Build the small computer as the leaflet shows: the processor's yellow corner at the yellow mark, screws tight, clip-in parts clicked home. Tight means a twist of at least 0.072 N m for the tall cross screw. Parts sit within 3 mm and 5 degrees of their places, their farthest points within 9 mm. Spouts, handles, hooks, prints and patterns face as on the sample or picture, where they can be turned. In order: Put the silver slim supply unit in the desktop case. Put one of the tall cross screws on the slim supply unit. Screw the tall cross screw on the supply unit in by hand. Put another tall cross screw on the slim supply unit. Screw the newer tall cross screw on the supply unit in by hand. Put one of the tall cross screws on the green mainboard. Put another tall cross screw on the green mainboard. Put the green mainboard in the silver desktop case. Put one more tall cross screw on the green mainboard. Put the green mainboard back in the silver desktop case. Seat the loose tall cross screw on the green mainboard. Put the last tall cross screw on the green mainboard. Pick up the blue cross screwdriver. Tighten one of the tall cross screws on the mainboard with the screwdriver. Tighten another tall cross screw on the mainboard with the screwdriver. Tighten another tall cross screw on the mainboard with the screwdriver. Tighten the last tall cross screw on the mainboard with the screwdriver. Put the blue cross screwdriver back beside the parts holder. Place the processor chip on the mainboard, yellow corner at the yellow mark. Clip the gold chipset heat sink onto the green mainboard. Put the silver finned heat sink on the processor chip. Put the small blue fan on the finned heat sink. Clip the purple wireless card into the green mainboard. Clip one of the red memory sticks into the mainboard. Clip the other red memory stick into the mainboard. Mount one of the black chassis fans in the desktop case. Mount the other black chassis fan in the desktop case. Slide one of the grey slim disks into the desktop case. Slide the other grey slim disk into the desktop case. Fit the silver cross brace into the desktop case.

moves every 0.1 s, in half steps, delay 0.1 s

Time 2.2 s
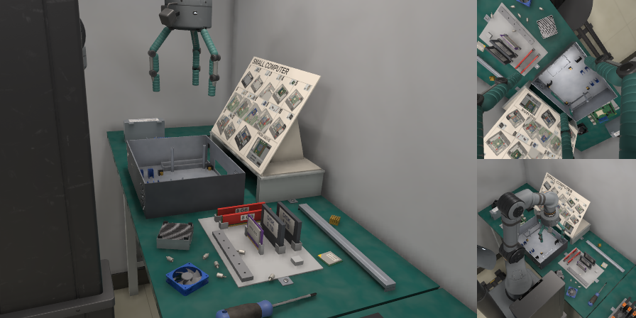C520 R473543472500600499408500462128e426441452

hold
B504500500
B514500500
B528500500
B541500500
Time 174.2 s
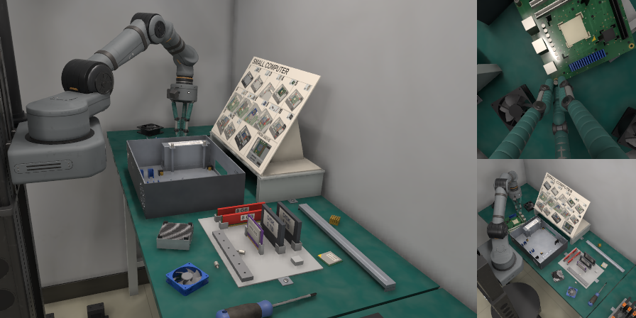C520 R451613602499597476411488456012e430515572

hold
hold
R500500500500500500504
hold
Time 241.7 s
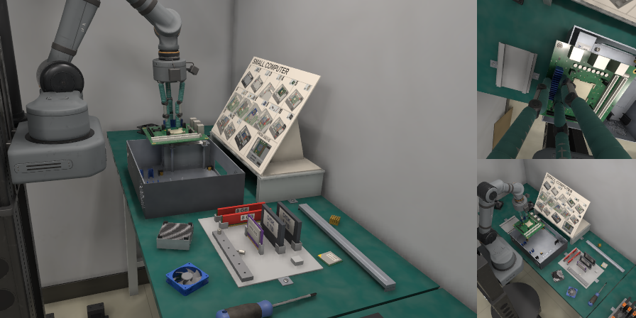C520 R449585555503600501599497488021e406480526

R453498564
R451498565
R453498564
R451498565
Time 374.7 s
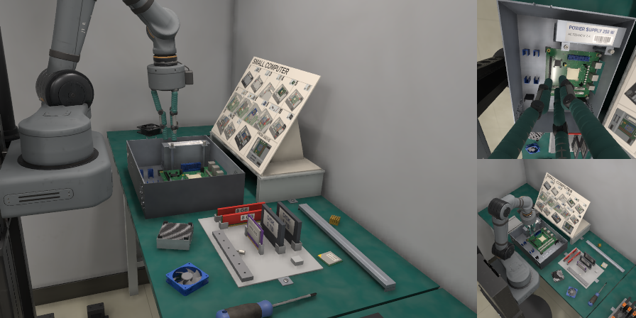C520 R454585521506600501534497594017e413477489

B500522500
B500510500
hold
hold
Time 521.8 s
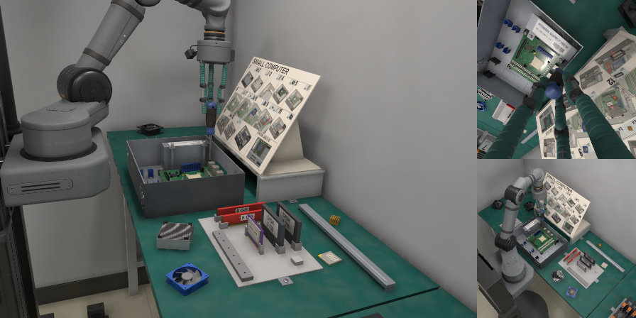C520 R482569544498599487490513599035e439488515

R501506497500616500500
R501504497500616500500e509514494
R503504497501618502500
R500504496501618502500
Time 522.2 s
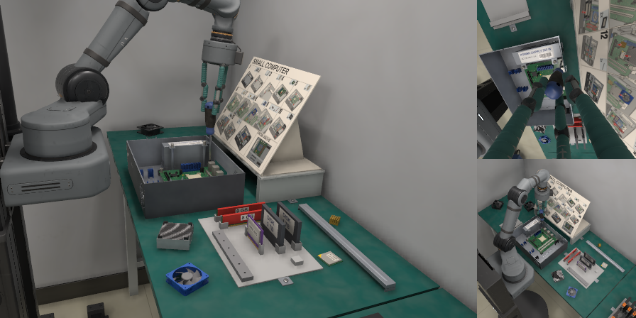C520 R482569543489599493567512573035e443490515

R499500503500466500500
hold
hold
hold
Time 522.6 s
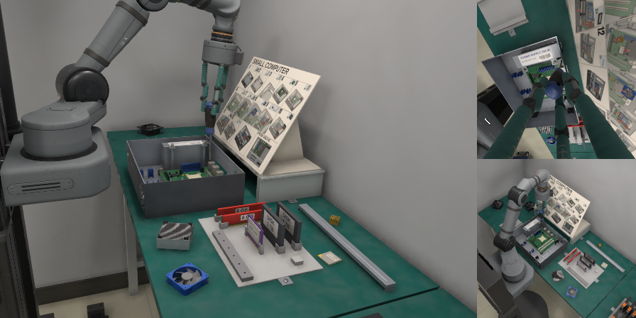C520 R482569544489599492564513575034e443490515

hold
hold
R501502502
R500502500500504500500
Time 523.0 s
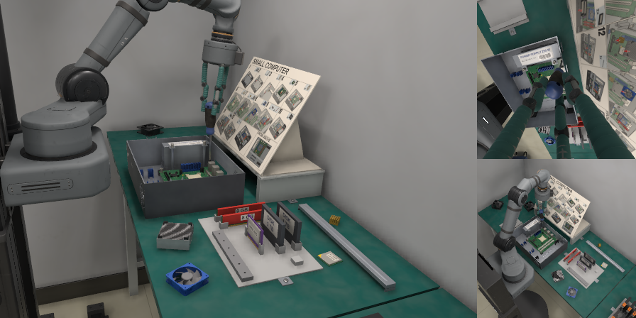C520 R482569543489599493564513576034e443490514

R502502499502522499500
R502502499500538500500
R502502499500530500500
hold
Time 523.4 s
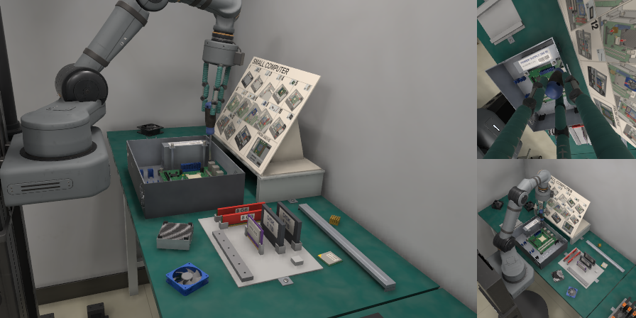C520 R482569543488599495576512563034e443490514

hold
hold
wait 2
R502488499
R501476497502498499500
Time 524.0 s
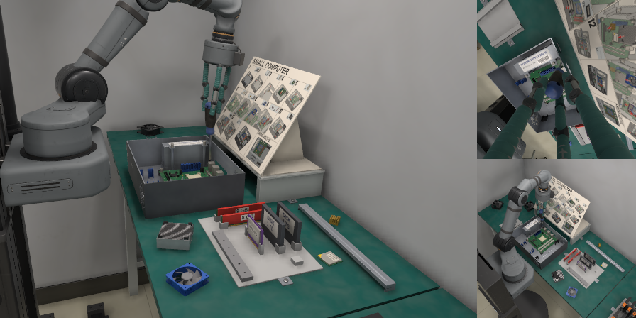C520 R482569543488599495577512562034e443490514

R500466496504490499500
R496472491504478499500
R497482486504462499500
R494484481506448500500
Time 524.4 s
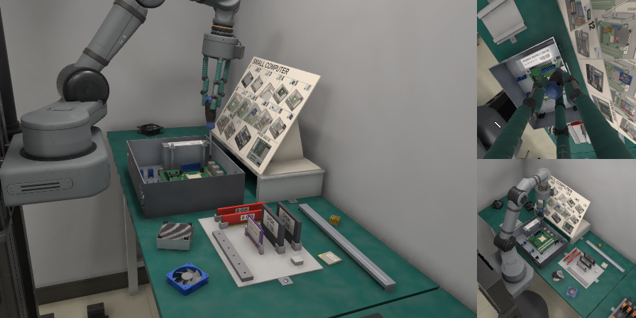C520 R482564542489599496572510568034e442488512

R490484470508436499500
R488486464509428496500
R486490460507424495500
R488494460507424495500
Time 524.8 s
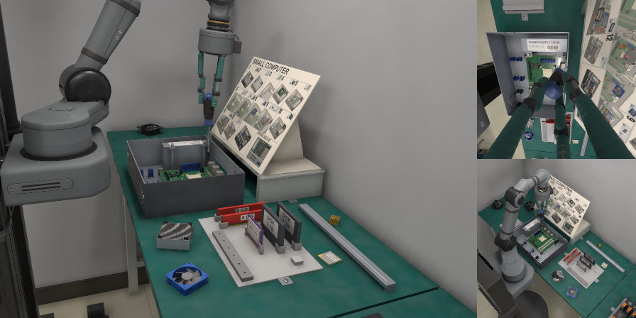C520 R481561536492600498535504594034e437483507

R490494459505424496500
R492494458504424494500e467488477
R494494457504424494500
R495494457502424495500
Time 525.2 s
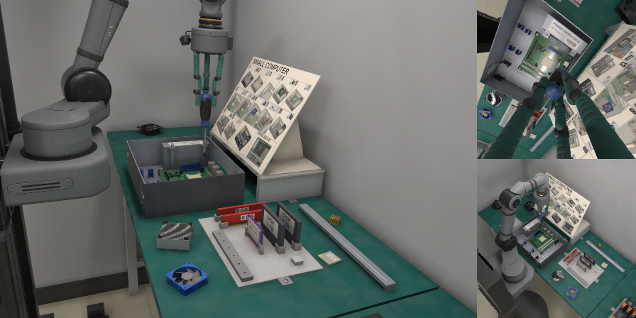C520 R479560528497600500479499598034e430479500

R506494457501424493500
R516496459500424494500
R522496463500424494500
R528494467500424494500
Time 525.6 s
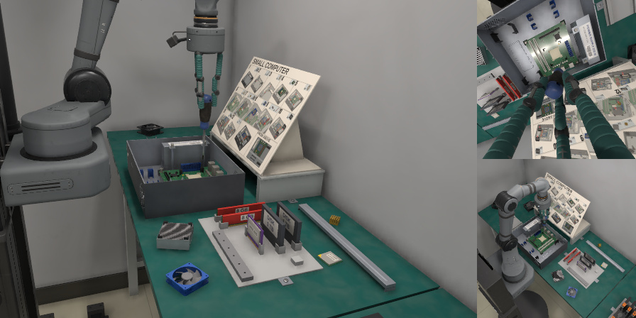C520 R479559519501600502430500572034e425477495

R536496471499424492500
R538498472499424492500
R537502474499424492500
R536504477496424491500
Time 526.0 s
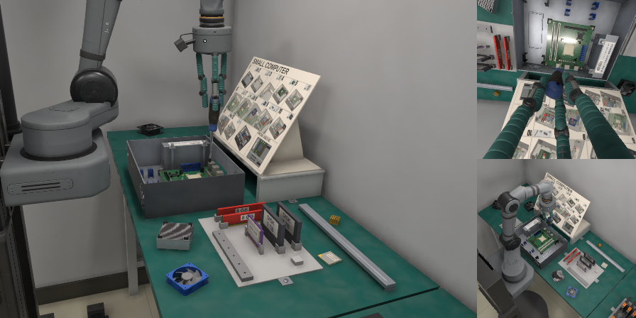C520 R486558512505600503403504523034e428476492

R534510478496424489500
R530516479496424489500
R524524484494430491500e510502498
R517528489495440493500e508502503
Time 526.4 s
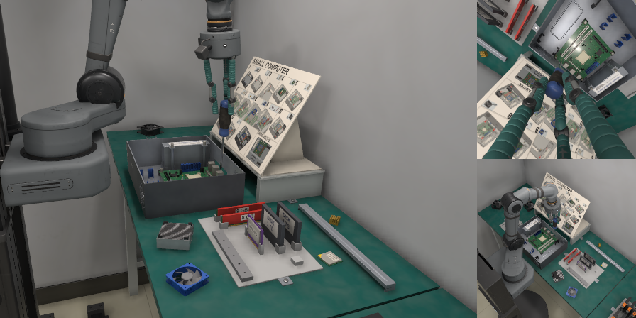C520 R494561507510599505406511468034e431476490

R509528494495454493500
R504522499498468494500
R502512499499484496500
hold
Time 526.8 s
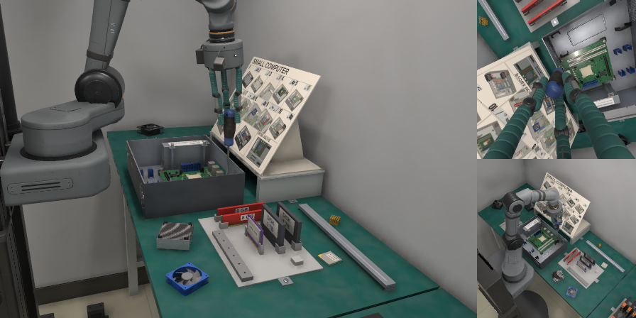C520 R496567506512599506424513436034e433476490

hold
hold
hold
R496502500
R494504500
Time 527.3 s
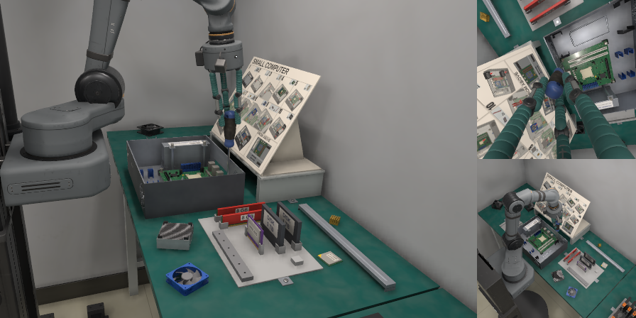C520 R496567506512599506425513435034e432476490

R494508500
R498512501500508500500
R501510502501546502500
R499504503501590502500
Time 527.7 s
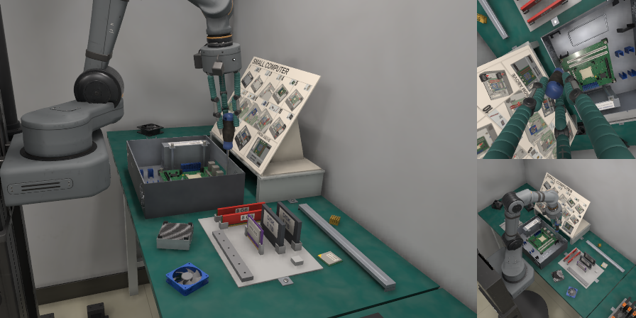C520 R495569506513599506421514440034e432476490

R499504503500612504500
R499504503501616504500
R501504502501616504500
R501502502501614504500
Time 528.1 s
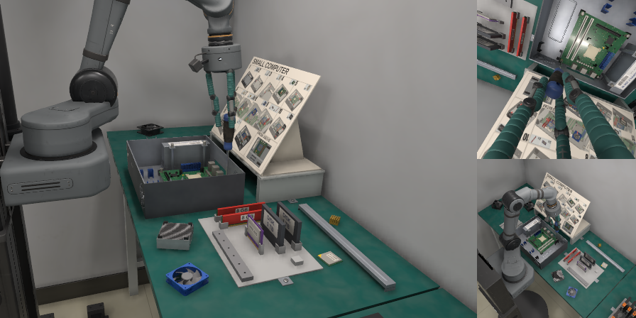C520 R495569507512599495402512515034e433478494

R501504502501616502500
R500504500501616502500
R502504499501616502500
R504504499501616504500e533520508
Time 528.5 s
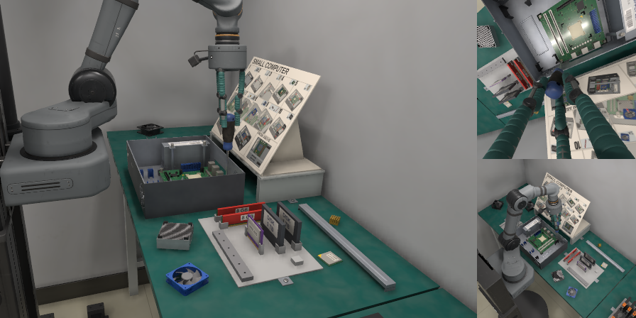C520 R496569507504599489447511584034e439480497

R503504497501616504500
R499504498501616502500
R499504498499614503500
R501504497500616504500
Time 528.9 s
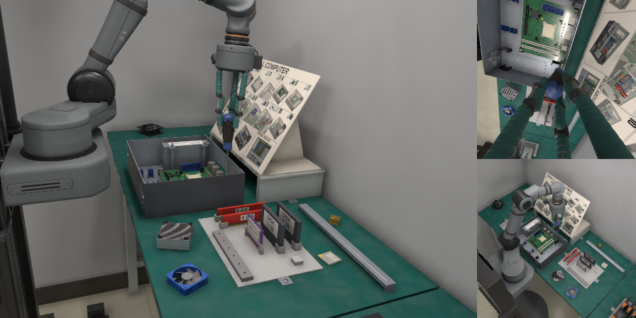C520 R496569507494599491528510595034e446483498

R500504496501616504500
R500504496501616502500
R499504496501616502500
R499504498499616503500e494508490
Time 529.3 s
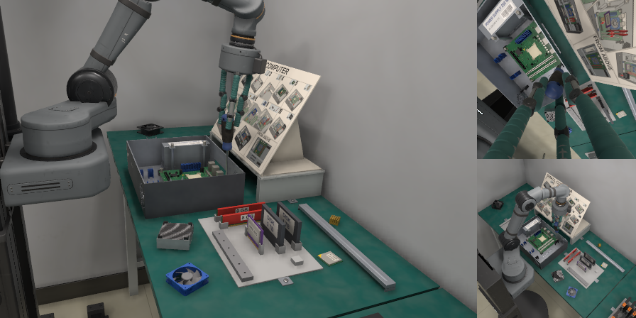C520 R497569506488599500590511541034e449485495

R501502497500614504500
R499502496499614503500
R499502496499616503500
R497502497499616503500
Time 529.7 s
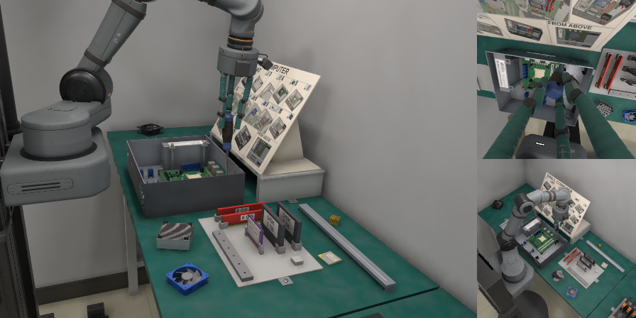C520 R496569506492599511591512459034e446485492

R497502499500614504500
R497502499500608504500
R500502500499568503500
R500502500499526503500
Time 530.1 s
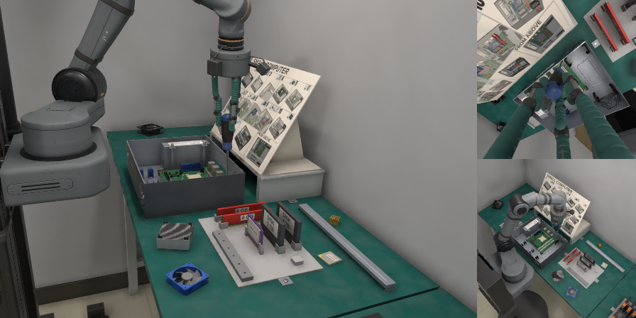C520 R496569505501599515534514407034e439483491

hold
hold
hold
R500494500
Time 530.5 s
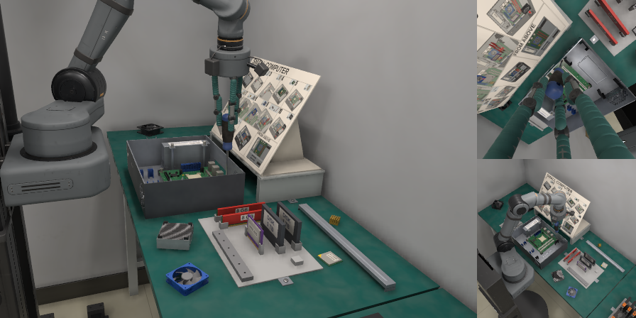C520 R496569505501599515530514406034e438483491

R500488500498492501500
R500488500497452499500
R503494501499408498500
R504500500499388498500e539516506
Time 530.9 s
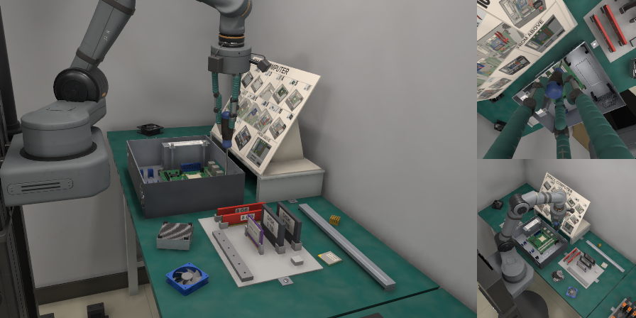C520 R496567505498599513551512415034e439483491

R505502502499386498500
R500500504499384498500
R500500504499384498500
R501500502499384498500
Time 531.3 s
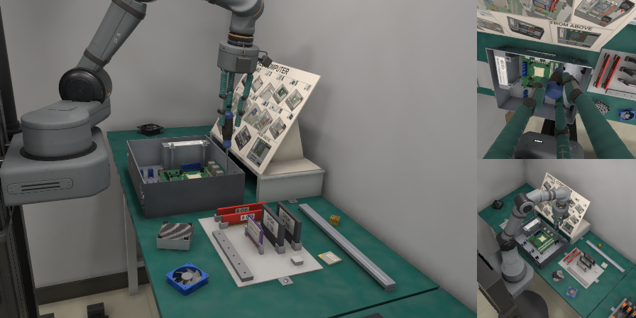C520 R496567506489599507598512483034e447485493

R501500502499384498500
R499500503500384500500
R499500503500384500500
R499500503501384497500
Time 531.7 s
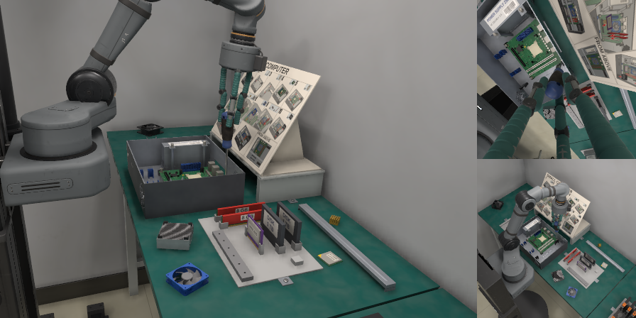C520 R497567506488599496577512563034e449485496

R497498503501386497500
R497498503499386498500
R497498503499384498500
R498500501499384498500
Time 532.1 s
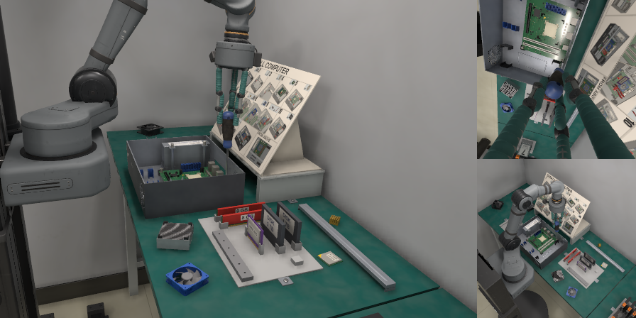C520 R496567507497599489503511599034e445483498

R497498499499386498500e464492497
R497498499498386501500
R496498500497384499500
R499500498499384498500
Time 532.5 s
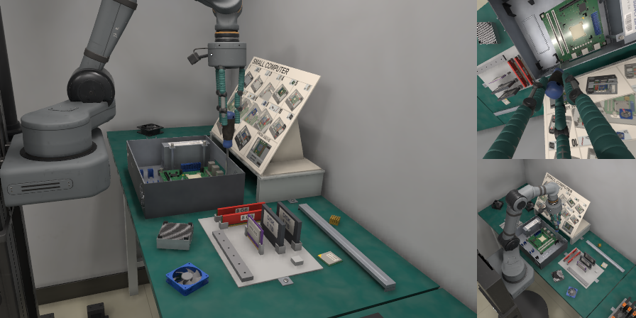C520 R496567507507599490427512567034e438480497

R499498496499386498500
R499498496499384498500
R499498498497392499500
R499500498498432501500
